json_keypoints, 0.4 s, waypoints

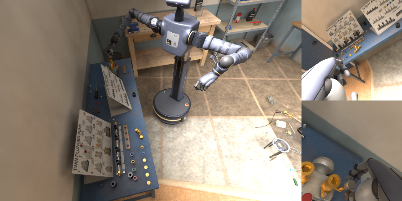R 408 -602 963, 0 1 -100, 71 -71 0, 17, tips 14 31 124, 24 63 124, 6 63 125, -10 43 56, -22 42 51. L 418 460 1155, 0 0 -100, -88 48 0, 23, tips 17 -21 106, 16 -73 108, 6 -44 74, -10 -40 66, -21 -39 60. Base. Camera 1127 666 1860, -46 -44 -77, -66 75 -4
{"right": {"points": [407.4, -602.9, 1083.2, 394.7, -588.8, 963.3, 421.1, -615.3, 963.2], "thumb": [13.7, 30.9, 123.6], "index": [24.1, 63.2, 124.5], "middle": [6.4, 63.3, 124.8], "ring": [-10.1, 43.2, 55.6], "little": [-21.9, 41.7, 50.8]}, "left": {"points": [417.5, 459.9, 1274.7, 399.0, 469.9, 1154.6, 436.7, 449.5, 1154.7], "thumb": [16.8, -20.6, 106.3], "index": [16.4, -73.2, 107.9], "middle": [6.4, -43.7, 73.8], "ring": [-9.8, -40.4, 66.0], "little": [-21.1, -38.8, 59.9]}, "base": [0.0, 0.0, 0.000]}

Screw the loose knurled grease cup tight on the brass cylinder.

{"right": {"points": [410.5, -602.4, 1083.1, 410.2, -590.6, 963.2, 410.5, -613.6, 963.1], "thumb": [17.8, 49.5, 117.7], "index": [22.6, 54.8, 121.8], "middle": [5.9, 54.3, 121.4], "ring": [-10.2, 43.5, 55.4], "little": [-21.2, 40.9, 51.4]}, "left": {"points": [418.4, 460.6, 1274.0, 399.9, 470.6, 1153.9, 437.7, 450.1, 1154.1], "thumb": [16.9, -20.7, 106.3], "index": [16.3, -72.7, 107.6], "ring": [-9.8, -40.4, 65.7], "little": [-20.9, -38.7, 59.9]}, "base": [0.1, 0.0, 0.000]}
